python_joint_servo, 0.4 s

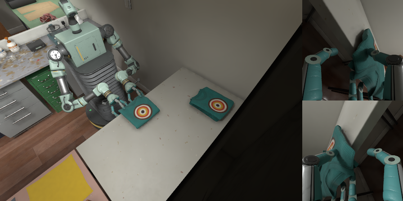R joints 32 24 -60 119 7 -93 -88, 567 -82 -18, 94 5 -34, -34 0 -94, 82, tips 0 -49 147, 43 25 147, -43 25 147. L joints 26 17 -50 118 4 -90 -101, 569 68 -16, 94 -5 -35, 35 -1 94, 82, tips 0 49 147, 43 -25 147, -42 -24 147. Torso joints 246. Base. Camera 1203 -344 901, -48 39 -78, 69 72 -6
right.servo_j([0.563, 0.416, -1.041, 2.074, 0.128, -1.630, -1.537])
right.gripper.move(0.082)
right.move_thumb(0.000, -0.049, 0.147)
right.move_index(0.043, 0.025, 0.147)
right.move_middle(-0.043, 0.025, 0.147)
left.servo_j([0.454, 0.294, -0.878, 2.054, 0.073, -1.571, -1.755])
left.gripper.move(0.082)
left.move_thumb(0.000, 0.049, 0.147)
left.move_index(0.043, -0.025, 0.147)
left.move_middle(-0.042, -0.024, 0.147)
torso.move(0.246)
base.move(0.000, 0.000, 0.000)

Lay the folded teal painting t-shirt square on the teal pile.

right.servo_j([0.602, 0.392, -0.959, 2.093, 0.365, -1.744, -1.585])
right.gripper.move(0.061)
right.move_thumb(0.000, -0.037, 0.145)
right.move_index(0.029, 0.016, 0.145)
right.move_middle(-0.028, 0.016, 0.144)
left.servo_j([0.492, 0.248, -0.802, 2.067, 0.282, -1.714, -1.806])
left.gripper.move(0.024)
left.move_thumb(0.000, 0.021, 0.140)
left.move_index(0.009, -0.005, 0.136)
left.move_middle(-0.008, -0.005, 0.136)
